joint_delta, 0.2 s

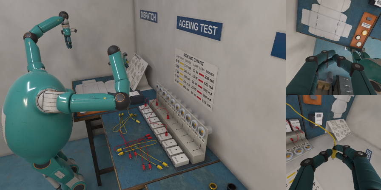R joints 85 55 -26 111 75 -75 -11, 544 -55 425, 59 61 -53, -11 71 69, 6, tips 0 -11 145, 12 13 146, -12 12 147. L joints 22 131 7 75 -52 112 -91, 330 511 467, 0 0 -100, 0 -100 0, 0, tips 0 6 145, 12 -3 146, -12 -3 146. Torso joints 460. Base. Camera -40 -1202 824, 47 76 -45, 84 -54 -3

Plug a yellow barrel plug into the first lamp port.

R508501542494494540498494t500507497i500495498m500493497 L500500500500500500500501t500498499i500501499m500501499 B500500500
